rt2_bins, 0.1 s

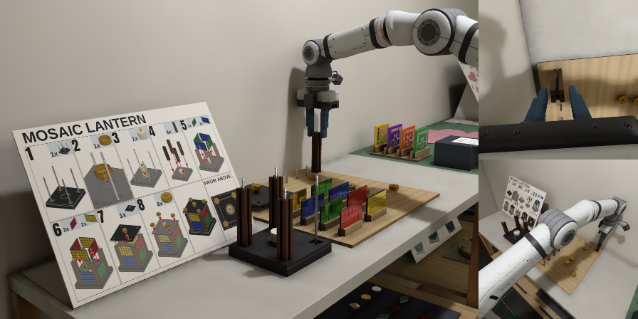R 768 -237 124, 0 0 -100, -99 15 0, 32. Camera 119 1107 423, 55 -80 -24, -83 -56 -2

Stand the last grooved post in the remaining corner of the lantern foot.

0 128 128 121 128 128 127 180
